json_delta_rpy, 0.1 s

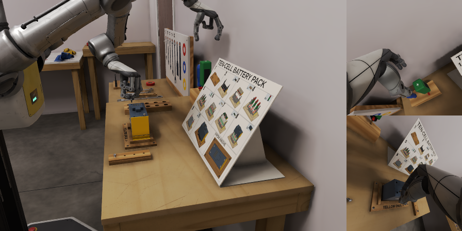R 461 -13 126, -4 -28 -96, 87 -49 11, 0, tips 18 42 123, 19 59 124, 7 47 75, -11 44 66. L 802 110 326, 1 3 -100, -100 -1 -1, 69, tips 12 -8 134, 26 -93 135, 7 -94 135, -11 -44 71. Base. Camera 419 -1038 448, 18 91 -36, 98 -21 -2

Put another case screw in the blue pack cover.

{"right": {"position": {"x": 0.2, "y": -0.3, "z": -1.9}}}
